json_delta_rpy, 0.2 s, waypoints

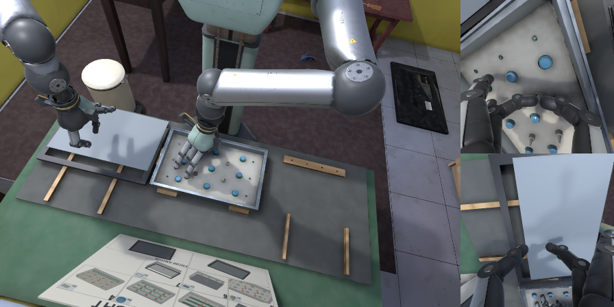R 483 -288 947, 0 0 -100, -100 0 0, 28, tips 0 -24 145, 23 101 131, 0 22 147, -23 101 131. L 427 16 869, 16 -8 -98, -85 49 -18, 1, tips 0 13 127, 23 -77 145, 0 -6 129, -23 -78 145. Base. Camera 792 114 1608, -48 -1 -88, -21 97 11

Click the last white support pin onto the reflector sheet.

{"right": {"position": {"x": 0.6, "y": 0.1, "z": -0.5}, "rotation": {"roll": -0.1, "pitch": 0.0, "yaw": 0.0}, "thumb": {"thumb_x": 0.0, "thumb_y": -0.1, "thumb_z": 0.3}, "index": {"index_x": 0.0, "index_y": 2.5, "index_z": -2.4}, "middle": {"middle_x": 0.0, "middle_y": 0.3, "middle_z": 0.1}, "ring": {"ring_x": 0.0, "ring_y": 2.7, "ring_z": -2.6}}, "left": {"position": {"x": -0.6, "y": 0.6, "z": -8.8}, "rotation": {"roll": 0.1, "pitch": 0.1, "yaw": 0.0}, "grip": 0.00, "thumb": {"thumb_x": 0.0, "thumb_y": -5.4, "thumb_z": -1.4}, "index": {"index_x": 0.0, "index_y": -0.2, "index_z": 0.4}, "middle": {"middle_x": 0.0, "middle_y": 9.6, "middle_z": -4.0}, "ring": {"ring_x": 0.0, "ring_y": -0.1, "ring_z": -0.1}}, "base": {"forward": 0.1, "left": 0.0, "turn_left": 0.0}}
